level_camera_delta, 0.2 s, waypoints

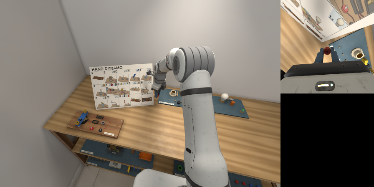R 120 636 626, -1 100 1, 58 0 81, 23. Base. Camera 730, 0 71 71, 100 0 0

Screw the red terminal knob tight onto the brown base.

R466496474500467500477
